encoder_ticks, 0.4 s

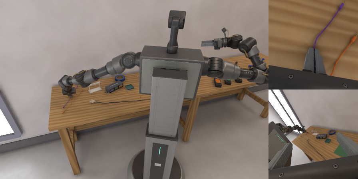R joints 37 69 8 138 -45 37 -64, 354 -225 560, 15 97 -19, 97 -19 -18, 110. L joints -18 62 26 33 -47 5 -138, 243 875 16, 48 24 -85, 44 -90 0, 2. Torso joints 832. Base. Camera -942 35 1007, 81 15 -57, 19 -98 0
2473,2835,2134,3617,1534,2469,1323,110,1844,2748,2341,2426,1511,2104,483,2,832,0,0,2048

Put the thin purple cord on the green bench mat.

2468,2836,2137,3617,1535,2470,1322,110,1716,2752,2482,2574,1479,2051,554,0,832,0,0,2048
